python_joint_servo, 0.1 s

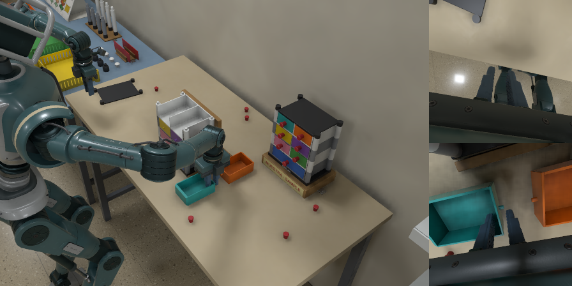R joints 99 59 -122 90 -85 66 119, 474 -377 26, 0 0 -100, 100 -3 0, 20. L joints 102 62 -101 134 -86 86 -109, 324 216 137, 0 0 -100, -1 -100 0, 20. Torso joints 402. Base. Camera -140 -1168 1088, 46 59 -66, 80 -61 2
right.servo_j([1.735, 1.037, -2.134, 1.564, -1.476, 1.152, 2.081])
right.gripper.move(0.020)
left.servo_j([1.782, 1.077, -1.771, 2.338, -1.506, 1.497, -1.900])
left.gripper.move(0.020)
torso.move(0.402)
base.move(0.000, 0.000, 0.000)

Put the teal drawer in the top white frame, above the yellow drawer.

right.gripper.move(0.000)
